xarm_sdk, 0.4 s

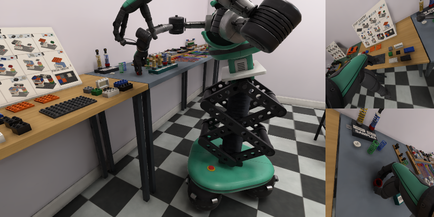R 528 89 820, 0 0 -100, 62 -79 0, 24, tips 15 27 124, 24 66 125, 6 67 125, -10 41 60, -21 40 55. L 362 432 1021, -1 -1 -100, -98 -19 1, 96, tips 15 12 123, 21 -106 124, 4 -106 125, -13 -107 122, -28 -104 102. Base. Camera 90 1010 1042, 28 -87 -41, -95 -30 -3
right.set_servo_cartesian([528.0, 89.0, 820.3, 179.9, 0.0, 38.1])
right.set_gripper_position(214)
right.move_thumb(15.1, 27.0, 124.0)
right.move_index(24.1, 65.7, 125.2)
right.move_middle(6.3, 66.7, 125.0)
right.move_ring(-9.8, 41.2, 60.5)
right.move_little(-21.3, 40.4, 54.8)
left.set_servo_cartesian([361.6, 431.7, 1020.8, 179.2, -0.4, -78.8])
left.set_gripper_position(850)
left.move_thumb(15.1, 12.0, 123.1)
left.move_index(21.1, -105.7, 124.2)
left.move_middle(4.0, -106.2, 125.3)
left.move_ring(-12.5, -106.9, 121.6)
left.move_little(-28.1, -104.4, 102.2)
base.move(0.0, 0.0, 0.0)

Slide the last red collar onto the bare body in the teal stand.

right.set_servo_cartesian([532.8, 46.0, 867.7, 179.9, 0.0, 37.1])
right.set_gripper_position(79)
right.move_thumb(15.2, 32.0, 123.0)
right.move_index(23.1, 62.7, 124.2)
right.move_middle(6.3, 64.5, 124.3)
right.move_ring(-9.8, 42.2, 58.5)
right.move_little(-21.0, 40.4, 54.6)
left.set_servo_cartesian([361.5, 431.5, 1021.0, 179.2, -0.4, -78.8])
base.move(-0.1, 0.0, 0.0)
